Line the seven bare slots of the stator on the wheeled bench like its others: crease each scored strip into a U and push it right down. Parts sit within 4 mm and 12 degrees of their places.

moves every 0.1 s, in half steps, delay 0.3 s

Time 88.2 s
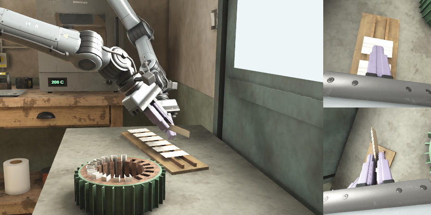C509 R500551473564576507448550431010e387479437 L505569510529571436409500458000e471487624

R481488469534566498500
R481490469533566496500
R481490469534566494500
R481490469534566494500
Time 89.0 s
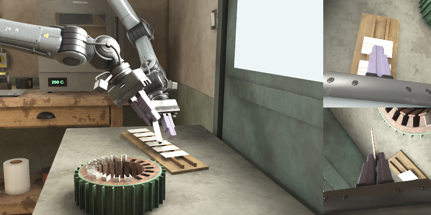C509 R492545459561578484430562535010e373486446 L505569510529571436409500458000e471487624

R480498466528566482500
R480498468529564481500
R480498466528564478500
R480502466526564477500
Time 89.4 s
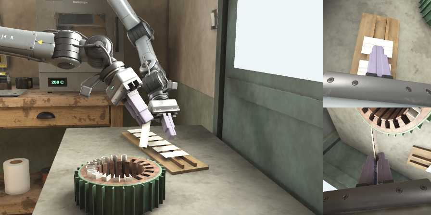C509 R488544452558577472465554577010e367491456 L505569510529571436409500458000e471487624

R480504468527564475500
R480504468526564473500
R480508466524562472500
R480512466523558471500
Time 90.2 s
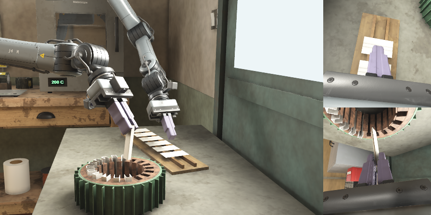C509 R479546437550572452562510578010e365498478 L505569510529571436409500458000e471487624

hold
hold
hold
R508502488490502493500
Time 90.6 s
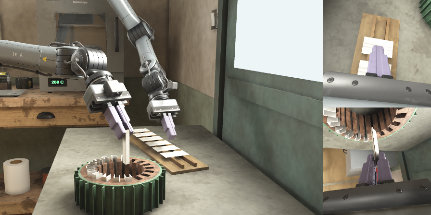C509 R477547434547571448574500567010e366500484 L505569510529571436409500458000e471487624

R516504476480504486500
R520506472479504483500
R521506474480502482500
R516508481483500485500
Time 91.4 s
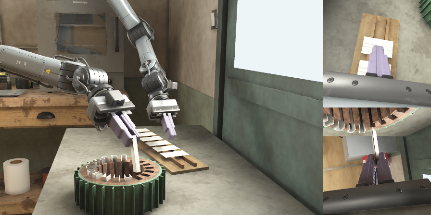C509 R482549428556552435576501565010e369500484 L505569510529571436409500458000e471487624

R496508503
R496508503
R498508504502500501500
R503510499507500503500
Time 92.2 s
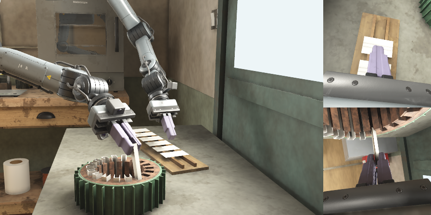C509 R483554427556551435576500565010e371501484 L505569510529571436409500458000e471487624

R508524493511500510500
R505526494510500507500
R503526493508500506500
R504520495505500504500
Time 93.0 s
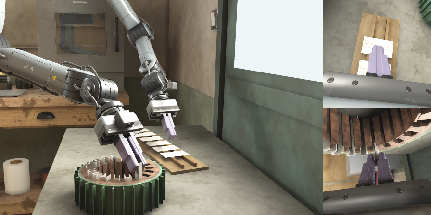C509 R486563424548567444576501565010e378501482 L505569510529571436409500458000e471487624

hold
R499500502500500500504
R500500500
R500498500
R501486498503500504500
R502474496506500505496
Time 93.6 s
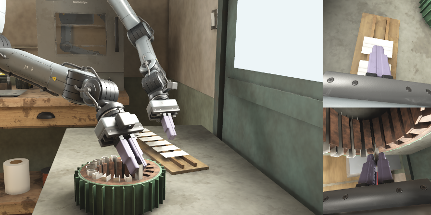C509 R486564424548568444576501565010e378501482 L505569510529571436409500458000e471487624

R504468495
R504470497e494498488
R502482496
R502492496
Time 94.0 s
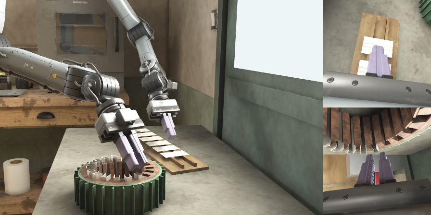C509 R486561424546570446576501565014e378501481 L505569510529571436409500458000e471487624

R504502497500500500497
R503508499
R500516500500500500497
R500522500
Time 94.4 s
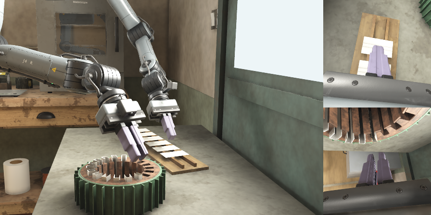C509 R486556423546570446576500565009e378501479 L505569510529571436409500458000e471487624

R500526500
R500524500
R500518500
R500510500
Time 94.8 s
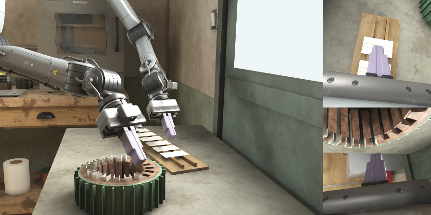C509 R487560423546571446576501565000e379501480 L505569510529571436409500458000e471487624

R501506498
R501504498500498500510
R501504498500500500508
hold
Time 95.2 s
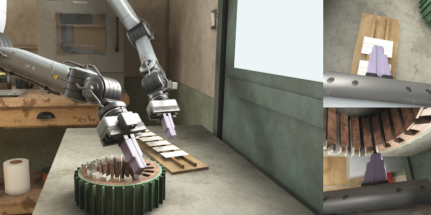C509 R487564423546570446576500565000e380501480 L505569510529571436409500458000e471487624

hold
hold
hold
hold
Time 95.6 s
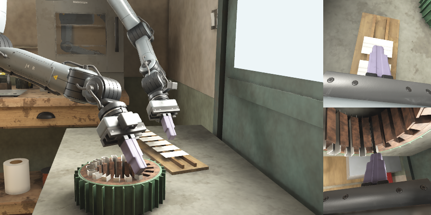C509 R487564422546570446576500565000e380501480 L505569510529571436409500458000e471487624

hold
R501488503
R500470509498496504500
R500452522494478513500
R502446534487458523540
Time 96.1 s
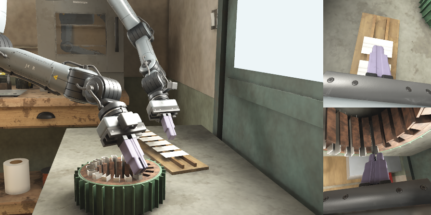C509 R487564422546570446576500565003e380501480 L505569510529571436409500458000e471487624

R504454542480446528540
R507466545477440531540
R508476548477438531540
R510482549476438528540
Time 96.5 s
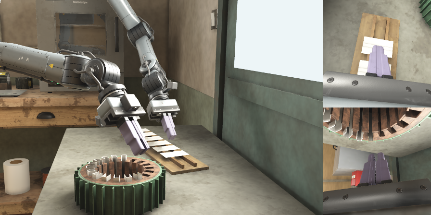C509 R487553428549572451559514579006e375500476 L505569510529571436409500458000e471487624

R510488549475436526533
R512492550473436525500
R509494551472436522500
R510496549473436520500
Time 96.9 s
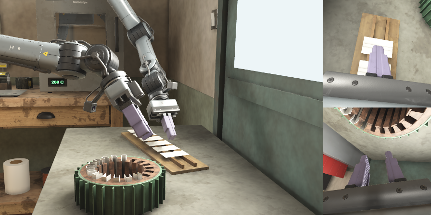C509 R489548439553575461511540591042e370496465 L505569510529571436409500458000e471487624

R512498550474434518500
R512500550472434518500
R512502550471434515500
R511504552470434512500
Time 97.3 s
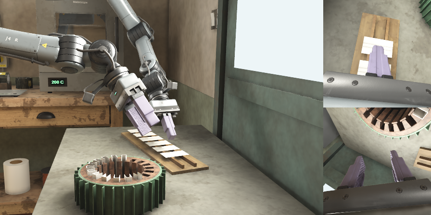C509 R491547450557577472461556573053e370491454 L505569510529571436409500458000e471487624

R509508551469434510500
R510508549470434508500
R510510549469436505500
R512510550467436504500
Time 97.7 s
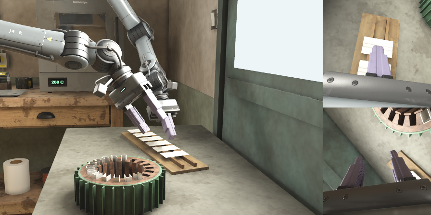C509 R493548462560578483427562529053e375486446 L505569510529571436409500458000e471487624

R512512550468434502500
R511512547469434501500
R509514546468434498500
R510518549467434495500
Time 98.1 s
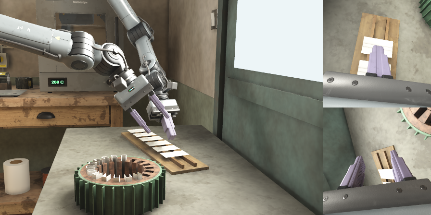C509 R495550473563578495424560475053e381482440 L505569510529571436409500458000e471487624

R510520549466436493500
R511520547467436491500
R509522546466436488500
R510524545464438487500
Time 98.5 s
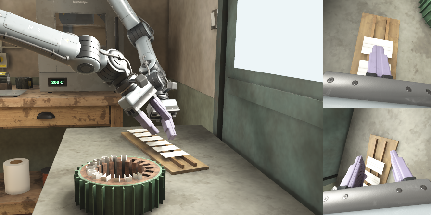C509 R498553483564576508451548428053e388480437 L505569510529571436409500458000e471487624

R508528544465438486500
R509532542466438484500
R507536537467440482500
R505540531471446482500
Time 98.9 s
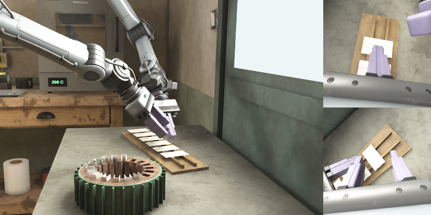C509 R500559493565574518496527404053e395479437 L505569510529571436409500458000e471487624

R504538520481466489500
R502532510492484494500
R500518504
hold
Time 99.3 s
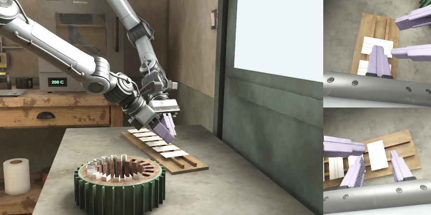C509 R501567501564571529539502408053e403480440 L505569510529571436409500458000e471487624

hold
hold
R500516500499500502500 L508512488
R500532500 L515524474500498500500
R501536498 L515526469
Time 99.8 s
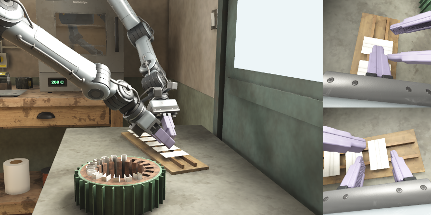C509 R501570502564570530543500410053e405481442 L505569510529571436409500458000e471487624

R499530497500502500495 L512526475
R499520502 L509520482
R500512500 L506510487
L503504495
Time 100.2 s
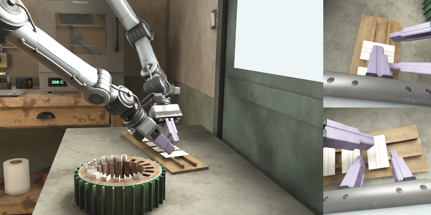C509 R501576501564571530543500410053e406483444 L507573506530571436410499457000e471488617

R500502500
hold
R499500502500500500494
hold
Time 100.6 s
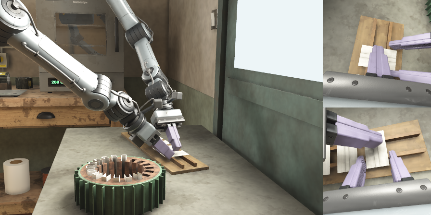C509 R501579501564571530542500409048e406484446 L509576503530571436410499457000e471489612

R500500500500500500494
hold
R502500501 L501502498
R504500502 L502504496
R505498503 L502506496
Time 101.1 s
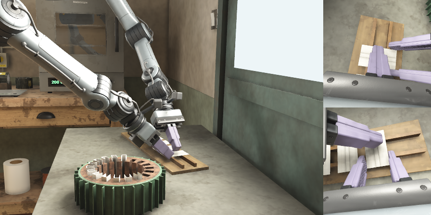C509 R501579502564571530542500409045e406484446 L509576503530571436410500457000e471489612

L501506498
R504498502 L500506500
R502498501 L498506499
R500496500 L498506499
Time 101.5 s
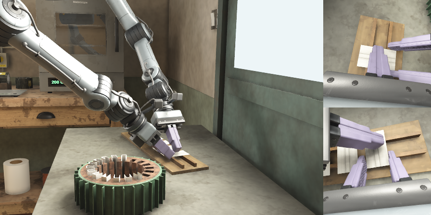C509 R502579502564571529542500409045e407484447 L509577502530571436410500457000e471489611

R498496499500500500504
R498498499500500500504
R498500499499500502504
hold
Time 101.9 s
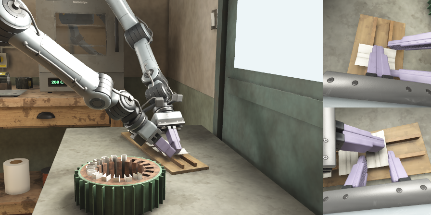C509 R502578502564571529542500409042e407484446 L509578502530571436410500457000e470489610

R500504500500500500504
R499510502500500500504
R501508498500500500504
R498510499500500500505
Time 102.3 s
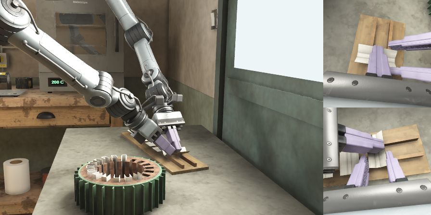C509 R502577502564571529542500409035e407483446 L509578502530571436410500457000e470489610

R498512499
R498514499
hold
hold
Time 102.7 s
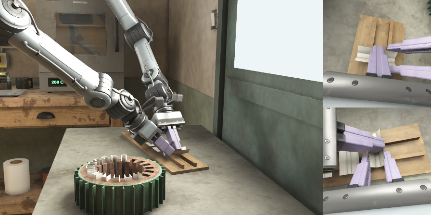C509 R502578502564571530542500409029e407484446 L509578502530571436410500457000e470489610

R498512499496500503510
R498510499496500503503
R498510499499500502500
hold
hold
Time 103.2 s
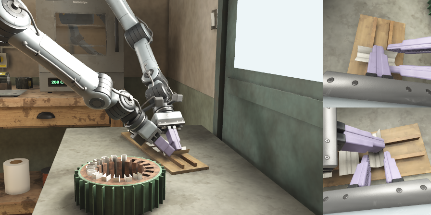C509 R502578502564571530542500409029e407484446 L509578502530571436410500457000e470489610

hold
hold
hold
hold
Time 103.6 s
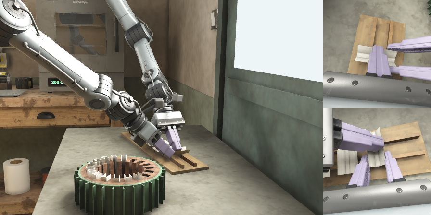C509 R502579502564571529542500409032e407484447 L509578502530571436410500457000e470489610

hold
hold
hold
hold
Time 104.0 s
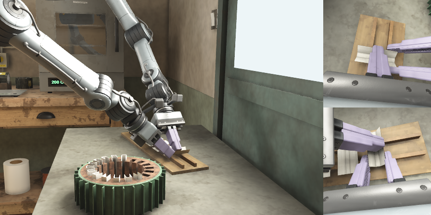C509 R502579502564571529542500409032e407484447 L509578502530571436410500457000e470489610

L499494502
R497502501500500500494 L499482502
L500470500
L498466504
L492472516
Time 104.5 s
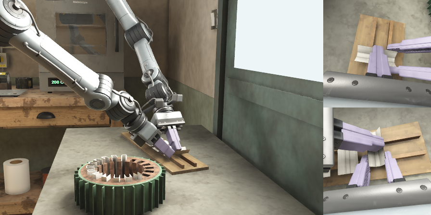C509 R502579502564571529542500409032e407484447 L509577502530571436410500457000e470489611

R500500500500500500494 L488482530
L480490548
R500502500500500500494 L472492560
L468496567
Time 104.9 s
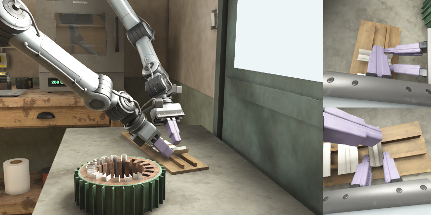C509 R502579502564571529542500409026e407484447 L508570504530571436410500457000e472488616

R500502500500500500495 L469500565
L478502551
R500502500500500500497 L483502536
L491500518
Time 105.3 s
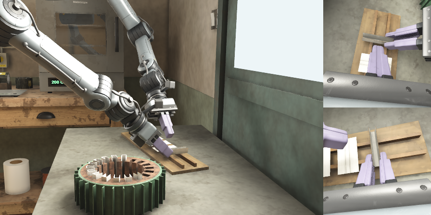C509 R502579502564571529542500409015e407484447 L502569516530571436410500457000e471486630

R500502500499500502497
hold
R500502500500500500500
hold
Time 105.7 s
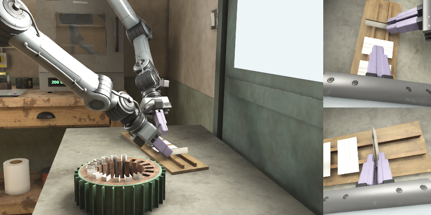C509 R502579502564571530542500409010e407484447 L498569525530571436410500457000e469485638

hold
R500486500
R499466497502502501500
R498438486507512503500
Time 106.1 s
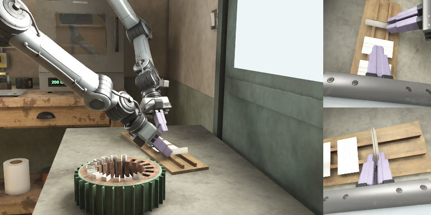C509 R502579502564571529542500409010e407484447 L498569525530571436410500457000e469485638

R492420474515526510500
R487424467526542515500
R486438465534554516500
R487452463539560516500
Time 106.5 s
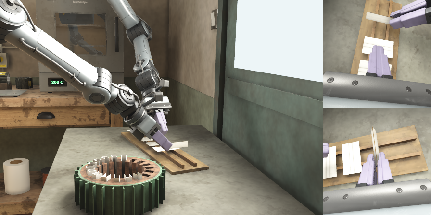C509 R502571501564571529538503408010e405482442 L498569525530571436410500457000e469485638

R486460460540560514500
R484468459538560513500
R484472459539562512500
R486476460540562510500
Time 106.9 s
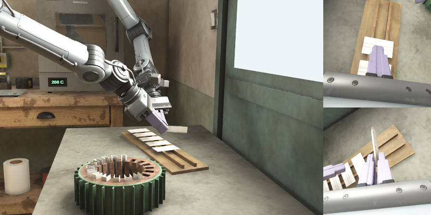C509 R499557493565573521500528404010e395478436 L498569525530571436410500457000e469485638

R485480457540562510500
R485482457539562507500
R486484460538562505500
R484486459539562503500
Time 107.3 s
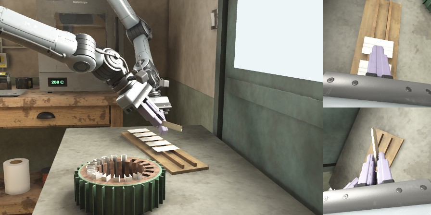C509 R495550484566574512455552427010e387477434 L498569525530571436410500457000e469485638

R485488457539564501500
R484490459540564499500
R484492459538562498500
R485492457537562496500
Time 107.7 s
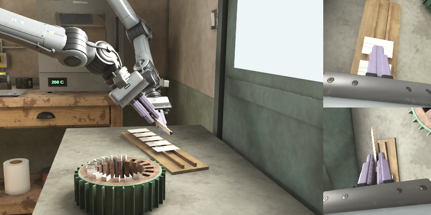C509 R492547475566575503428564474010e379477434 L498569525530571436410500457000e469485638

R483494457538562494500
R483496457539562492500e463514527
R483498457537564491500e466516530 Le493504501
R482500458538562489500e468514529
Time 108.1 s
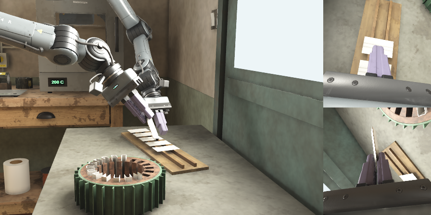C509 R488544465566575493430565529010e371478436 L498569525530571436410500457000e469485638

R483500457537562487500
R484500455537562487500
R483502457536562484500
R481506456537560482500
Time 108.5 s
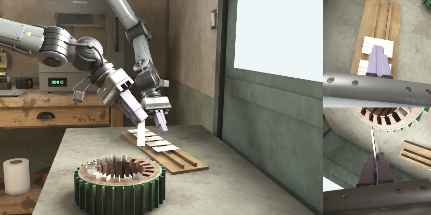C509 R485544456566574484460552575010e364481442 L498569525530571436410500457000e468485638

R481510456535560481500
R484510455534558480500
R484512459532552480500
R488512470523538484500
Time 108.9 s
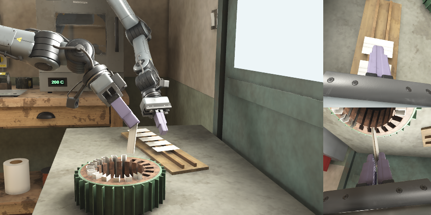C509 R481545446564572475506528596010e357485451 L498569525530571436410500457000e468485638

R492510481513524491500
R498504490504512495500
hold
hold
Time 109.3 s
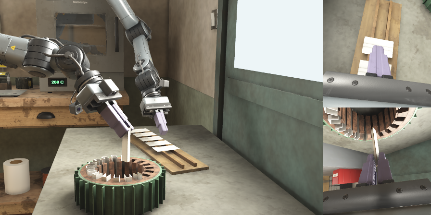C509 R477547437562571467544503590010e355489461 L498569525530571436410500457000e468485638

hold
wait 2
R502498501
hold
hold
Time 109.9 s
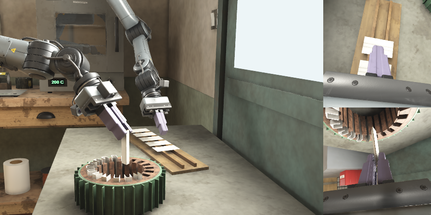C509 R477548436562570465549500587010e355490463 L498569525530571436410500457000e468485638

hold
R513500491495500491500
R528502482492500481500
R532506480489500477500
R528506482486500478500
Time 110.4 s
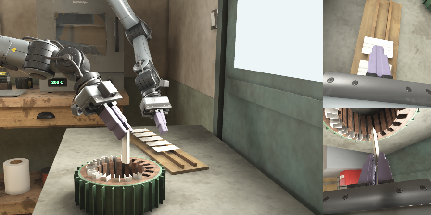C509 R477548436562570465549500587010e355490463 L498569525530571436410500457000e468485638

R522508486489500481500
R515510492491500487500
R507512494495500491500
R501512498498502495500
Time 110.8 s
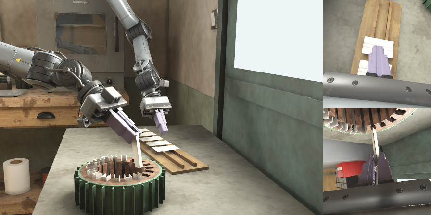C509 R484548432572556460549500587010e358492464 L498569525530571436410500457000e468485638

R498510499
R498508504
R497506501
R497508501
